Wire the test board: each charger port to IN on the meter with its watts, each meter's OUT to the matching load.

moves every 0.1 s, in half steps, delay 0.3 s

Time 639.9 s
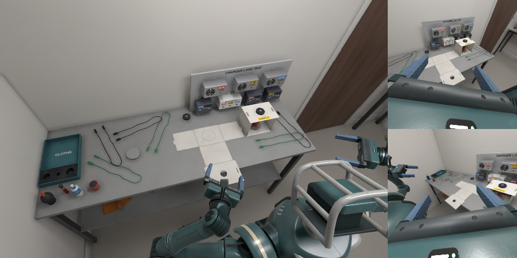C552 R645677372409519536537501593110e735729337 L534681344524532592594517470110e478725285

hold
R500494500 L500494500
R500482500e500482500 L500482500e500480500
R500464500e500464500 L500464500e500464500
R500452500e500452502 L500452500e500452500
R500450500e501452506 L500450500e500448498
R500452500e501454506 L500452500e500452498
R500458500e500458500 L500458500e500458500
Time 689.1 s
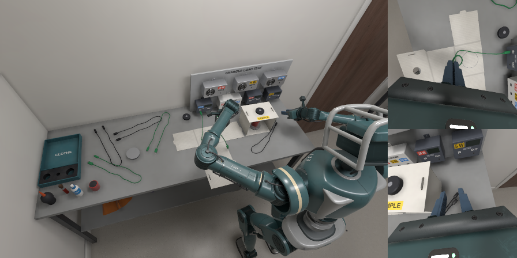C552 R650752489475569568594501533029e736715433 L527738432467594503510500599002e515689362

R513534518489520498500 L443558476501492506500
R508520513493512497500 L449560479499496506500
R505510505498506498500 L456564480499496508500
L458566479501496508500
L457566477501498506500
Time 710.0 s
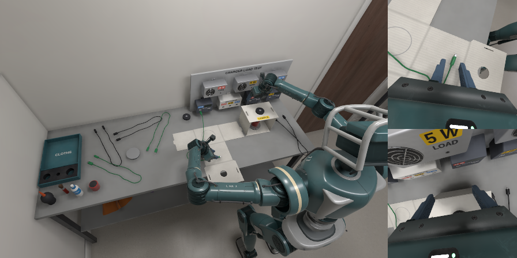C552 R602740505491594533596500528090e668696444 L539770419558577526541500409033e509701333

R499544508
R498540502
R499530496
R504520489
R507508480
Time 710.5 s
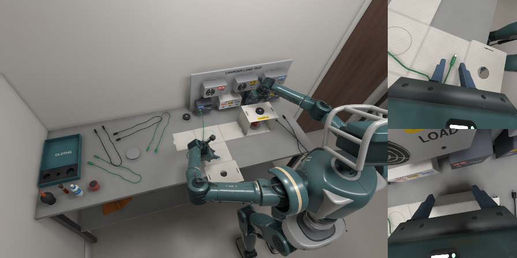C552 R602750507491594533596500528090e666700443 L539770419558577526541500409033e509701333

R509502470
R514502455
R518504444
R517504438
R517502438
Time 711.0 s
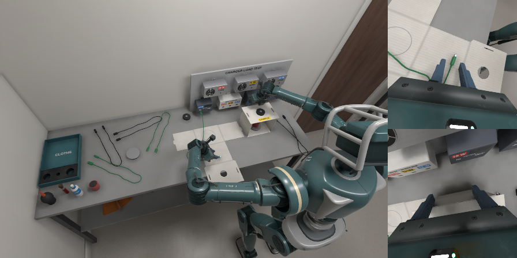C552 R604752501490594533596500528090e674702445 L539770419558577526541500409033e509701333

R517502438
R517500438
R519502437
R517502438
R517502438
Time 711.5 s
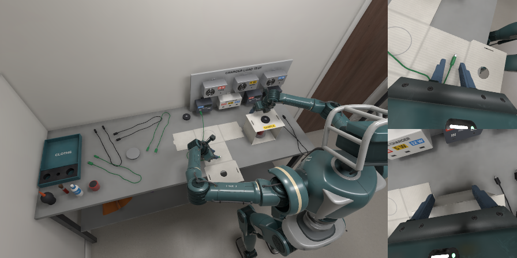C552 R608753484491594533596500528090e686704448 L539770419558577526541500409033e509701333

R517500440500500500500
R515500448
R511502459
R507500472
R503496485
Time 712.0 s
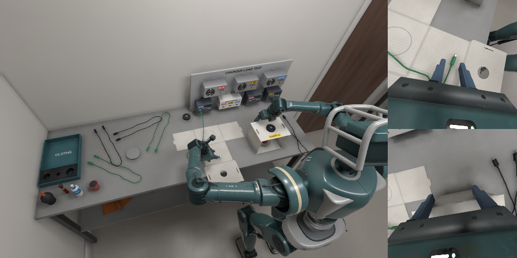C552 R613752469490594533596500528090e693705448 L539770419558577526541500409033e509701333

R499484504
R495468517
R495446517
R496428513
R497430507
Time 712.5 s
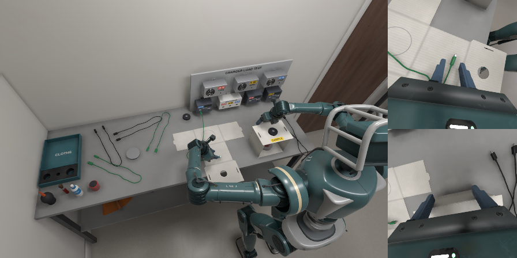C552 R614749466491594533596500528090e693703448 L539770419558577526541500409033e509701333

R497446505
R498472502
hold
hold
hold
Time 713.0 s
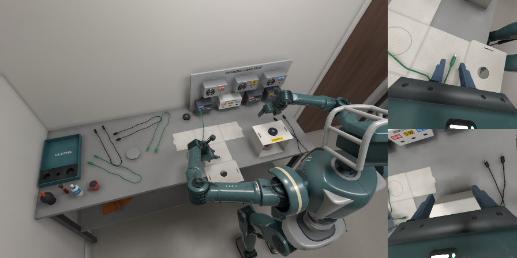C552 R613735468491594533596500528090e692696448 L539770419558577526541500409033e509701333

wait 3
R511506506502500502478 L504508501498504500497
R525514514504500501460 L511514502498508502500
R545526524507500503460 L519524503499514504495
R563534533511498502460 L523530502497518507494
R579540540513498504460 L517530503497516507500
R588538545513500504464 L511526502499510506500
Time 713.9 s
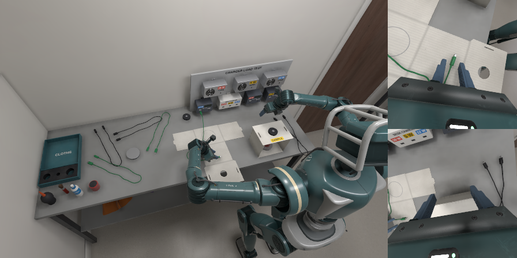C552 R616737470490593535596500528073e698698448 L540772419558578524537500407026e510702337

R592538546513500504500 L504520499499504504500
R592536546515498503500 L502512498498502502476
R592536546515498503500e591512463 L500506500
R590538546515500505500e580506461
R583546543515500505500
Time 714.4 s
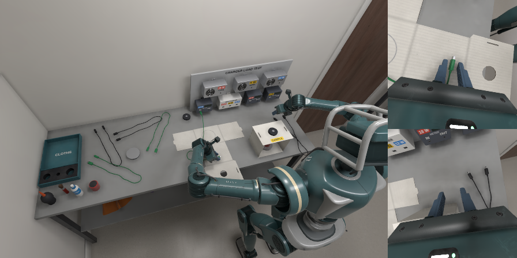C552 R638747482486588546596500529028e722704443 L543779419557581516528500404019e510704341

R574556539513500504500
R561564531513500504500
R549566525513500504500
R534554516509498502500
R520536509506500501500
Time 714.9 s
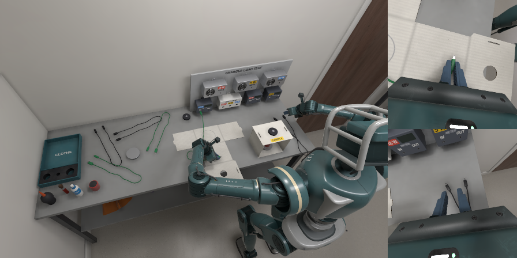C552 R660759493482581557596500530024e739708433 L544779419557581516528500404008e510704342

R507516505
hold
hold
R500500500
hold
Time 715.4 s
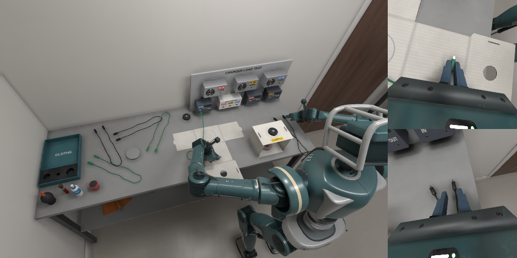C552 R666769496481577562596500530024e742711430 L544779419557581516528500404008e510704342

L509502502500498500500
L517500505500496500500
L532494508500492500500
L543482514500488500500
L555460520502484500500
L559442524502480500500
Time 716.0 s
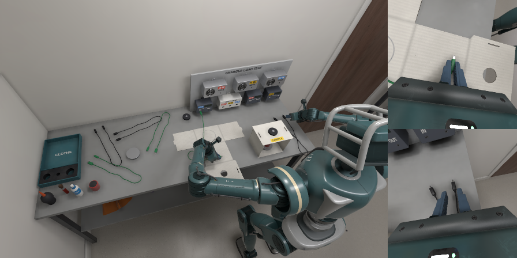C552 R666769496481577562596500530024e742711430 L547779420556581518531499405008e510704342

L558432528502476500500e499472506
L557432532500474498500e501470516
L551442543500472498500e503474528
L542456553500470500500
L538470564500466500500
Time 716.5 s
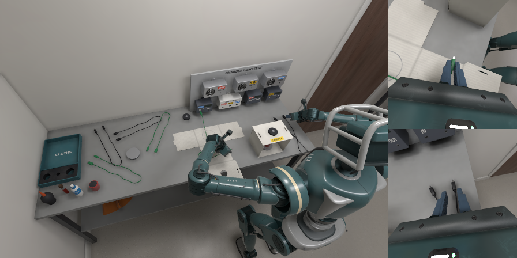C552 R666769496481576562596500530024e742711430 L562765427551581528548500412008e510698343

L534480571500464498500
L528490572499466496500
L523500567497468494500
L517516558494468489500
L511530551491470485500e521508547
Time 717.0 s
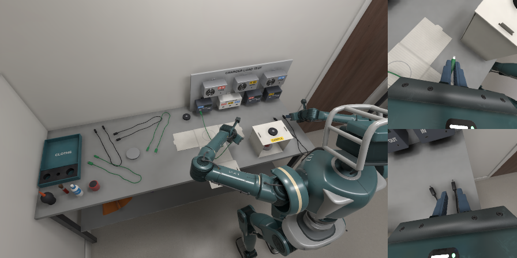C552 R666769496481577562596500530024e742711430 L572757444541581542572499431008e513694357

L506542546490474481500
L504546544490474478500
L502550542488474478500
L501548540488476478500
L503546538490478479500
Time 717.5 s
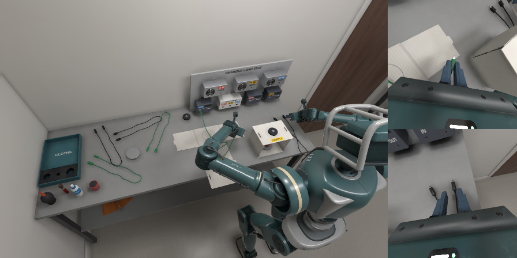C552 R666769496481577562596500530024e742711430 L575765458542578546586482452008e519698369

L503546536490478481500
L502540532493482483500
L503536526493488485500
L502534520496492489500
R500500500 L503536514496494491500
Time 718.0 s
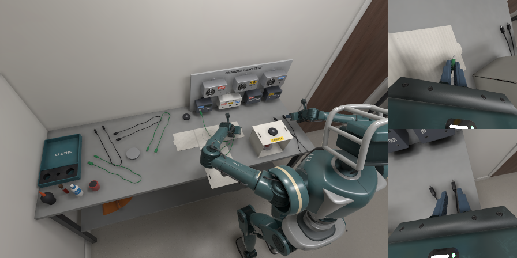C552 R666769496481577562596500530024e742711430 L576778468547574547588461473008e524709376

L503546514496496491500
L503556518497496493500
L499508506498500500500
L499508506498500502500
hold
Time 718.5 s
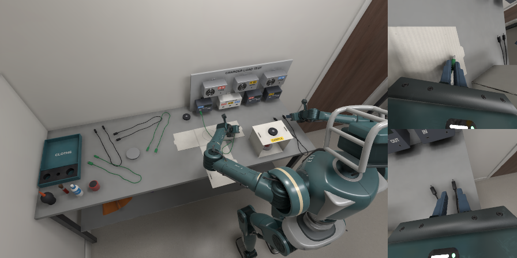C552 R666768495481576562595500530024e742711430 L576779470554570547584451478007e527715377

hold
hold
L501508496498502500500
hold
L499504496
